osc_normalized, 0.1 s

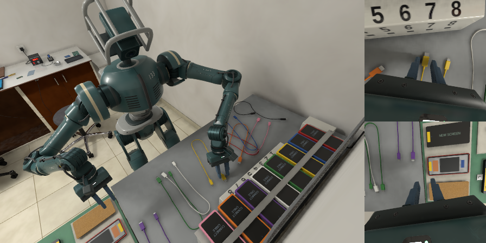R 381 -345 127, 34 6 -94, 15 -99 0, 28. L 539 105 26, 32 -11 -94, -32 -95 0, 28. Base. Camera 834 -258 766, -63 40 -66, 61 79 -10

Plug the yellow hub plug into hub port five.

[0.000, 0.000, 0.000, 0.000, 0.000, 0.000, 0.49, 0.000, 0.001, -0.016, 0.000, 0.000, 0.000, 0.49, 0.000, 0.000, 0.000]
